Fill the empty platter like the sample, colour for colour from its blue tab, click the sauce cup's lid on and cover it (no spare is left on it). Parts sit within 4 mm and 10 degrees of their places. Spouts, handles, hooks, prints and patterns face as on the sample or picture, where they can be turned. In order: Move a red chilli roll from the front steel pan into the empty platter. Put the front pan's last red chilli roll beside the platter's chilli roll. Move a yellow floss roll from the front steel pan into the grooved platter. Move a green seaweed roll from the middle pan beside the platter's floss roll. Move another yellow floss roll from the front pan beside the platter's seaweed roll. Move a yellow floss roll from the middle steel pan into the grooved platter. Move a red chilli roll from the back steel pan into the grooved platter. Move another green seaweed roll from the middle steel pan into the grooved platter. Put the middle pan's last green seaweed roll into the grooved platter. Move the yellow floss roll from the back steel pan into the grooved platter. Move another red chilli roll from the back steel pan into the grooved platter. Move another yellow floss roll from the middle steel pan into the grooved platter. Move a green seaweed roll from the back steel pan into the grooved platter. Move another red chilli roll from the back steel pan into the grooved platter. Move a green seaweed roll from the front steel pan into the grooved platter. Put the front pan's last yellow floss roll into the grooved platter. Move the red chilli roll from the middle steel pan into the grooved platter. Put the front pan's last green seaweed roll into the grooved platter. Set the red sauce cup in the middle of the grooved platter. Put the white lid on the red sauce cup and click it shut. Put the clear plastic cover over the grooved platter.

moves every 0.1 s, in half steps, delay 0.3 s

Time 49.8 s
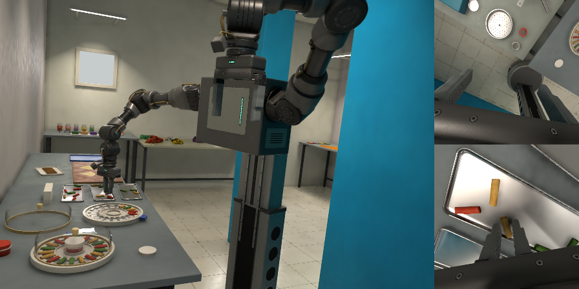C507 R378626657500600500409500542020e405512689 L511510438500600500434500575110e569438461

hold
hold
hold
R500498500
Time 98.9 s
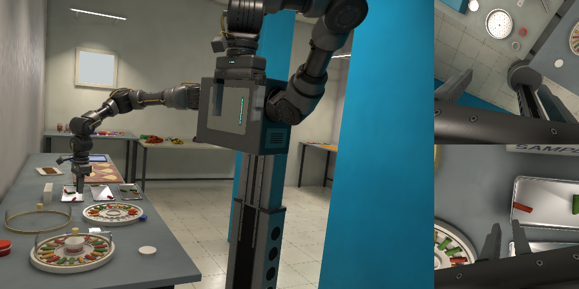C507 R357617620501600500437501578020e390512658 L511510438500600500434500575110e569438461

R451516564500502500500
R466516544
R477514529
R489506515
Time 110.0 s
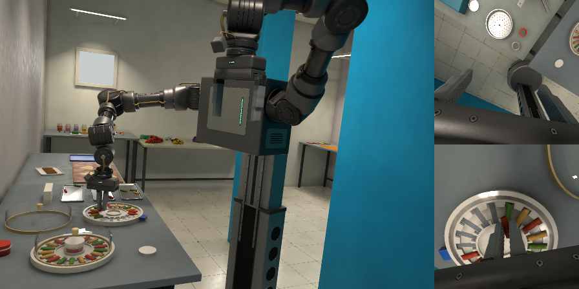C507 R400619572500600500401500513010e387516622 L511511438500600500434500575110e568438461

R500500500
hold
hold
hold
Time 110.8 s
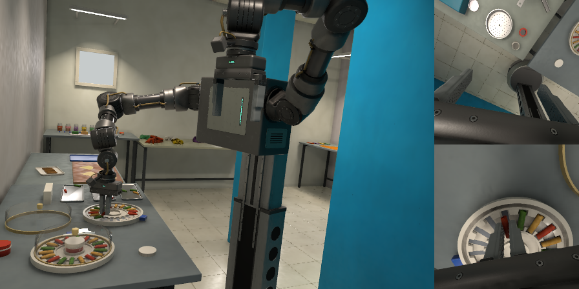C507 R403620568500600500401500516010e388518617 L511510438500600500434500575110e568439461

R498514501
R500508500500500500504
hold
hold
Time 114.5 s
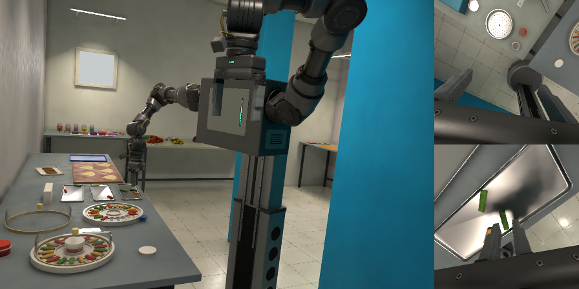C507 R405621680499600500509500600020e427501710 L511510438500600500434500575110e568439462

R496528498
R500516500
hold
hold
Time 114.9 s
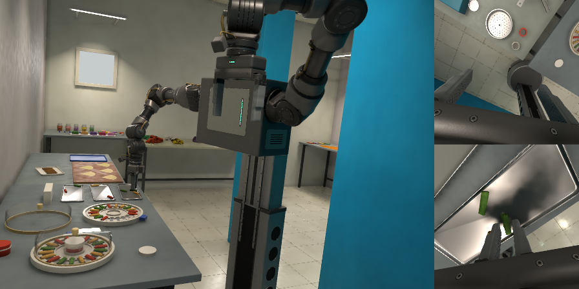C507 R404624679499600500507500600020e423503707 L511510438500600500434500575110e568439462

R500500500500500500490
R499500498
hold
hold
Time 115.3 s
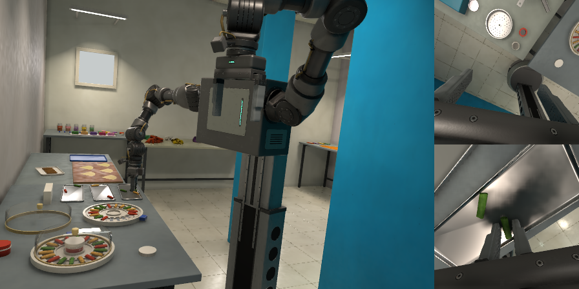C507 R404627679499600500507500600020e422504706 L511510438500600500434500575110e568439462

R500498500
R500486500
R500472497500502500500
R502458483500510500500
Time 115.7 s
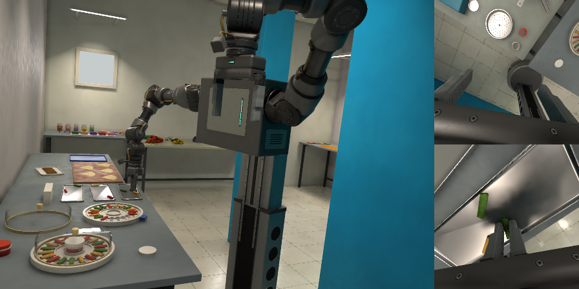C507 R404627679500600500507500600011e421504706 L511510438500600500434500575110e568439462

R504452461500520500500
R504464429500528500500
R504480401500532500500
R505494387500534497500
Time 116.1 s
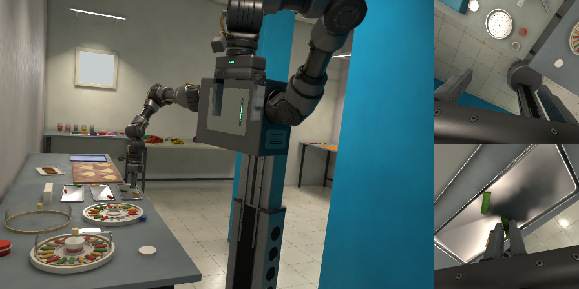C507 R404622678500600500510500600011e424502708 L511510438500600500434500575110e568439462

R502498384499534498500
R504500385500534500500e426528423
R506500386500534500500
R506500386500536500500
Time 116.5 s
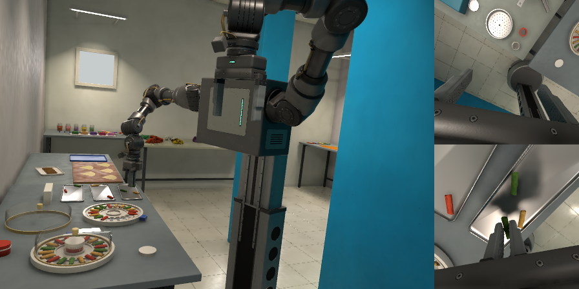C507 R405617663499600500528500596011e418504703 L511510438500600500434500575110e568439462

R508500387500536500500
R505500387500536500500
R505500387502534499500
R505500384500536500500e455522379
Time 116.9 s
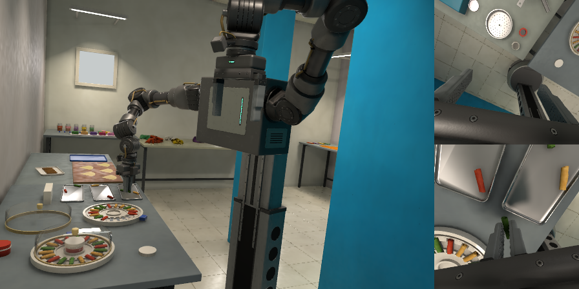C507 R406617636500600500554500584011e403511685 L511510438500600500434500575110e568438462

R506500388500536500500e465516379
R506500388500534500500e473514382
R506500386500534500500e481516383
R505500387500536500500e490514384
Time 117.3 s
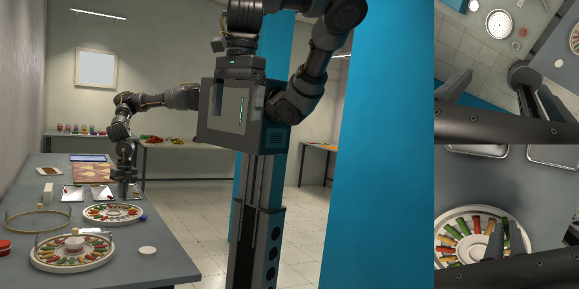C507 R407617614500600500571500570011e392516662 L511510438500600500434500575110e569438462

R506504391500536500500
R505508402500534500500
R505512421500534500500
R504512445500530500500
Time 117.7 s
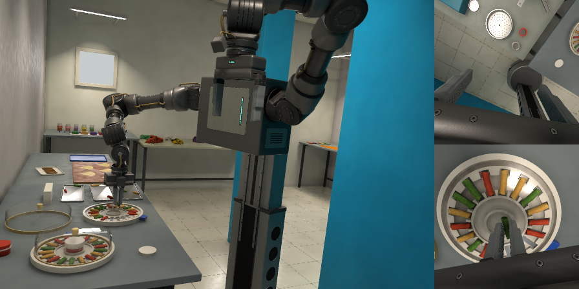C507 R409617591500600500586500550011e388519637 L511510438500600500434500575110e569438462

R501512463498526501500
R500506482
hold
R500500500500500500500
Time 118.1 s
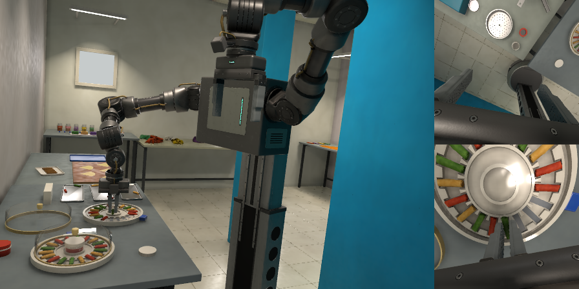C507 R410619570500600501597500525011e389523620 L511511438500600500434500575110e569438462

hold
hold
R500508500
R500518503
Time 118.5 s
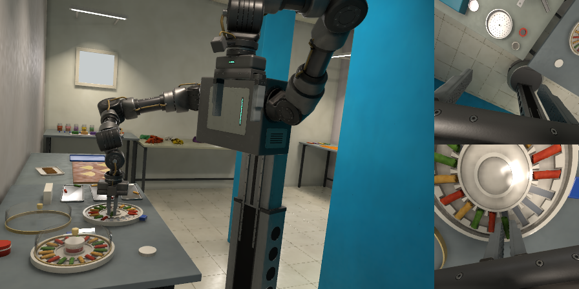C507 R410620568500600500598500518011e389524618 L511510438500600500434500575110e569438462

R500522503500502500500
R498520501
R500514500
R500508500500500500504
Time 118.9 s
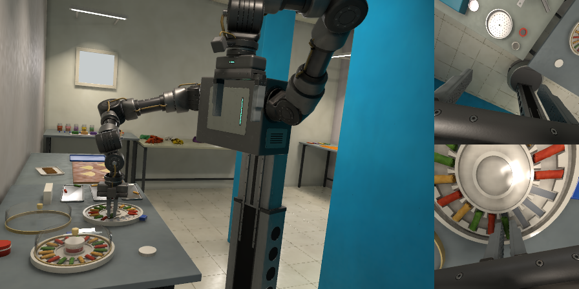C507 R410623568500600500598500518011e390525618 L511510438500600500434500575110e569438462

R500502500
hold
hold
R500498500
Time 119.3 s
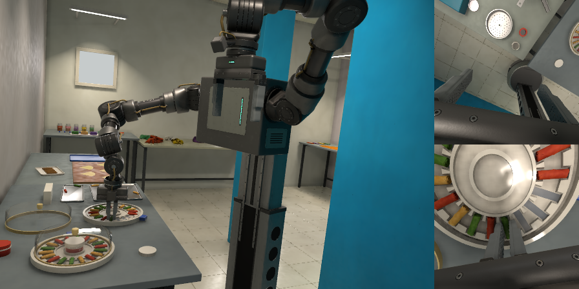C507 R410625568500600500598500517013e390527618 L511510438500600500434500575110e569438462

R500486500
R501474504500498500500
R501464523499492498500
R501462548500488500500e487470547
R501472580500482500500e487470573
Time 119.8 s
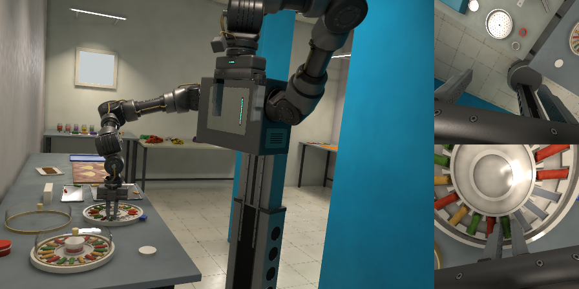C507 R410624568500600500598500518015e390527618 L511510438500600500434500575110e569438462

R502488602500478500505
R502498615500478500500
R502500618500478500500
R501500614500476500500
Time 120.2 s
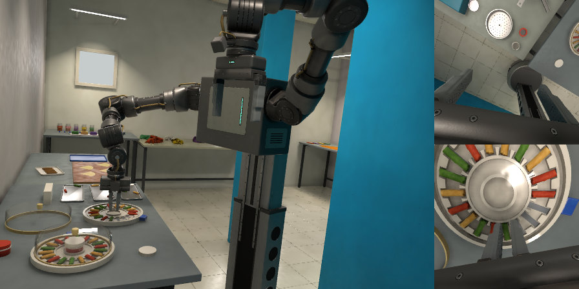C507 R410617577500600500597500526015e388521627 L511511438500600500434500575110e569438461

R502500612500476500500
R502500615502478499500
R502500615502478499500
R502500615500478500500
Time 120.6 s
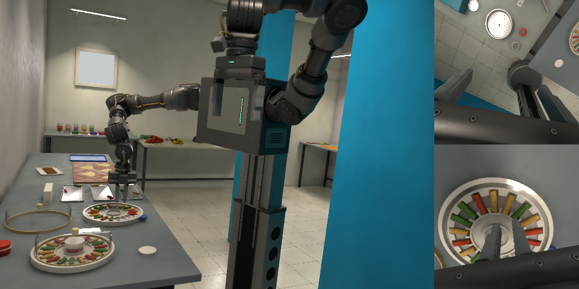C507 R410617602499600500591501542020e389519651 L511510438500600500434500575110e569438461

R500500617500476500500
R502500615500476500500
R502500612500478500500
R502500612500478500500
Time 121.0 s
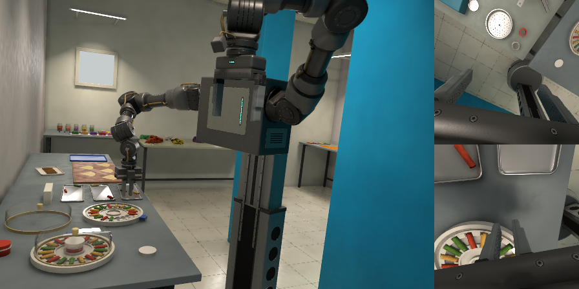C507 R410617626500600500583500556020e398515676 L511510438500600500434500575110e569438461

R502504610500476500500
R501510598500476500500
R501516580500476500500
R500516557500480500500
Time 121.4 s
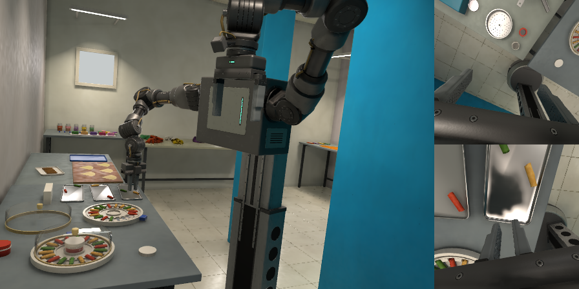C507 R410617650500600500573500569020e412507697 L511510438500600500434500575110e569438461

R499514537500484500500
R500508518500490500500
hold
hold
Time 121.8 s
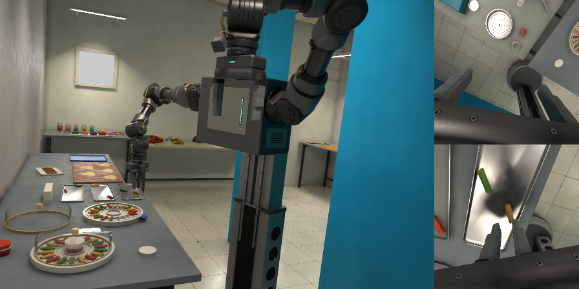C507 R411620667500600500560500580020e420502705 L511510438500600500434500575110e569438461

hold
R499514498500506500500
R495526497500510500500
R496526498
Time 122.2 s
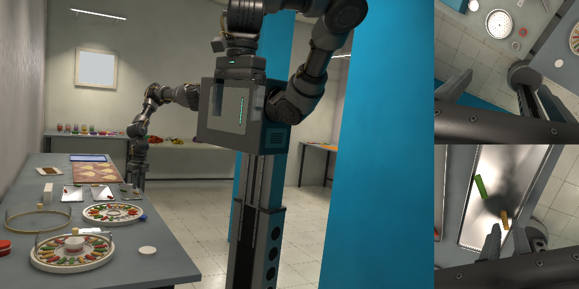C507 R411621669500600500557500582020e421501706 L511510438500600500434500575110e569438461

R496518498
R497510497
R498504494
R496500493
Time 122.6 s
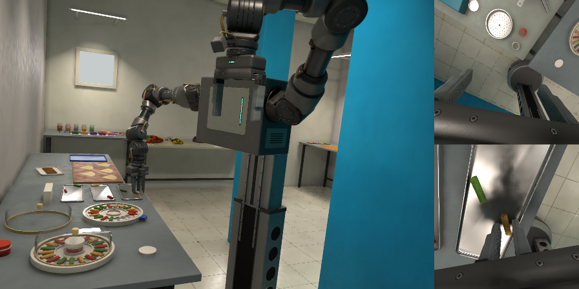C507 R410625669500600500560500580020e419503704 L511510438500600500434500575110e569438461

R495500494
R496504495
R499508498
R500506500
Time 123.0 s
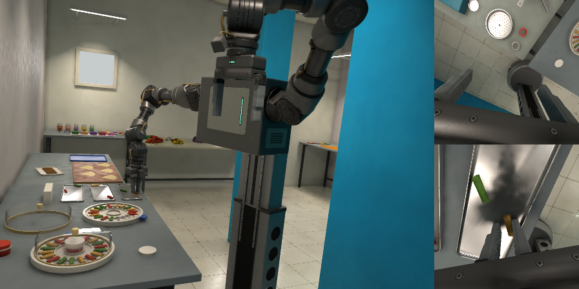C507 R409626668500600500560500580020e417505702 L511510438500600500434500575110e569438461

hold
hold
R500500500500500500491
hold
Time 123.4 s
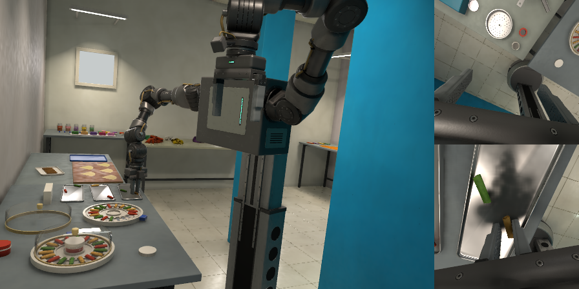C507 R409627667500600500560500580020e416505701 L511510438500600500434500575110e569438461

hold
hold
R500492500
R500480500
R502466490500502500500
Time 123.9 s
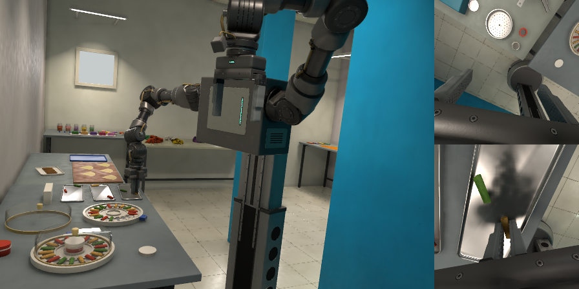C507 R409627667500600500560500580011e416505701 L511510438500600500434500575110e569438461

R504454473500506500500
R504456445500508500500
R505470415500510500500
R506486394500510500500
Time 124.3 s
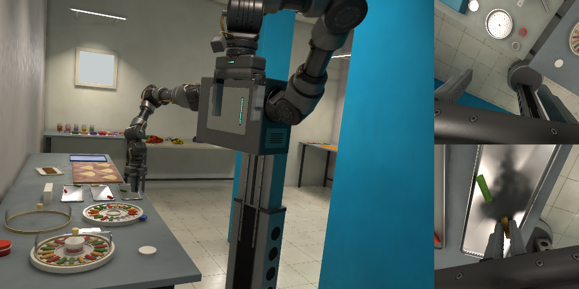C507 R409624667500600500561500579011e418504703 L511510438500600500434500575110e569438461

R508496390500512500500e433536426
R508500387500512500500
R506500388500512500500
R510502390502512499500
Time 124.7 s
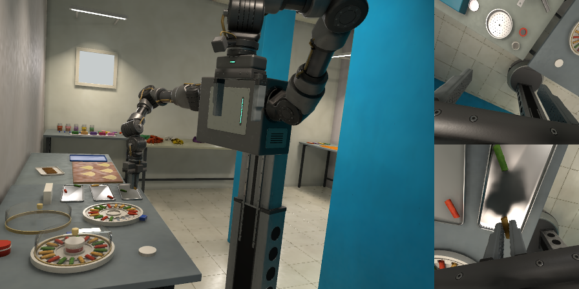C507 R410617651500600500566500575011e413506698 L511510438500600500434500575110e569438461

R509500391500512500500
R508500390500510500500
R508500387500512500500e456520378
R508500387500512500500e463514377
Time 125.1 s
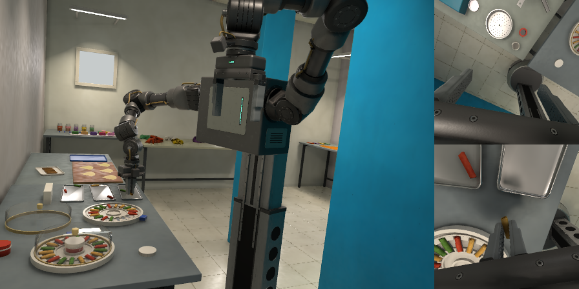C507 R412617628500600500572500569011e399514678 L511510438500600500434500575110e568438461

R509498389500512500500
R509500389500512500500
R508502390500512500500
R508506400500510500500
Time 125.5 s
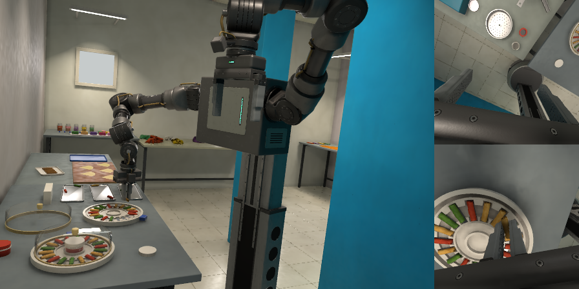C507 R413617605500600500578500563011e390518653 L511510438500600500434500575110e569438461

R507510414500510500500
R505514434500510500500
R503512453498510501500
R501508473
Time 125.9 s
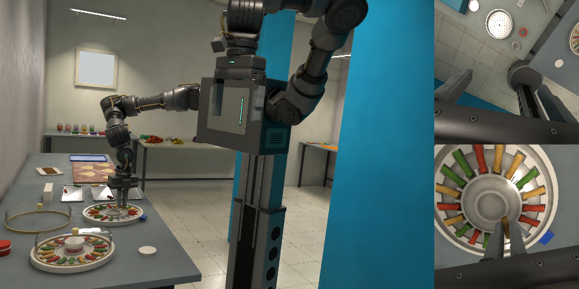C507 R415617581500600500583500556011e388522629 L511510438500600500434500575110e569438462

R501504489499504498500
hold
R500500503500500500500
hold
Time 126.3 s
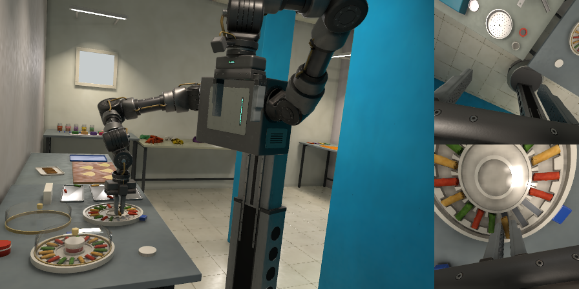C507 R416620571500600500586500551011e390524618 L511511438500600500434500575110e569438462

R501506502
R501514502
R501520502e503508497
R500520500e502506496
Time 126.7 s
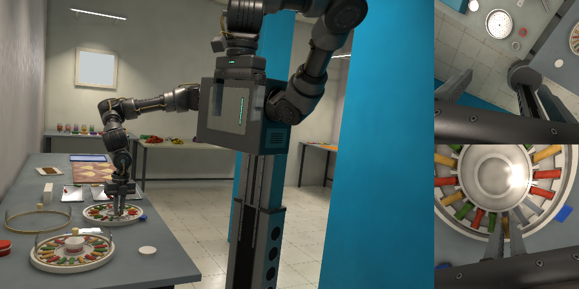C507 R416620571500600500587500550011e390524618 L511510438500600500434500575110e569438462

R500516500
R500510500
R500504500498500501504
hold
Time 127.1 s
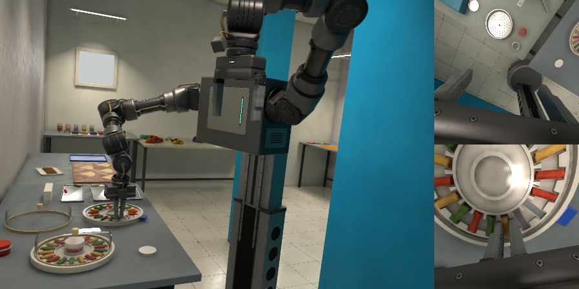C507 R416624571500600500586500550011e390526618 L511510438500600500434500575110e569438461

R500502503500500500500
hold
R500492500
R500480500
